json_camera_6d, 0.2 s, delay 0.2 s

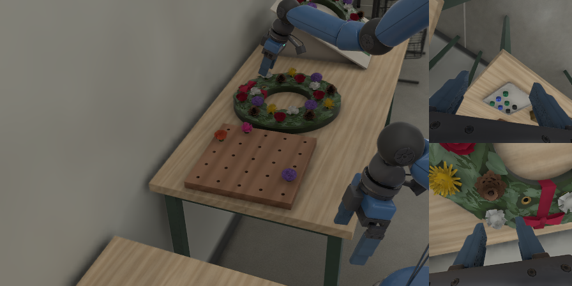R 175 -252 1708, -24 68 69, -47 54 -70, 46. L 260 181 971, -23 80 55, 8 58 -81, 94. Base. Camera 1618, -7 -81 -58
{"right": {"position": [0.175, -0.252, 1.708], "rotation": [0.852, 0.487, -0.190, -0.466, 0.543, -0.699], "gripper": 0.046}, "left": {"position": [0.260, 0.181, 0.971], "rotation": [0.970, 0.142, 0.197, 0.080, 0.577, -0.813], "gripper": 0.094}, "base": [0.000, 0.000, 0.000]}

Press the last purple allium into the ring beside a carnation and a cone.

{"right": {"position": [0.176, -0.216, 1.621], "rotation": [0.861, 0.477, -0.176, -0.448, 0.548, -0.706], "gripper": 0.046}, "left": {"position": [0.260, 0.182, 0.970], "rotation": [0.970, 0.142, 0.197, 0.080, 0.578, -0.812], "gripper": 0.094}, "base": [0.000, 0.000, 0.000]}
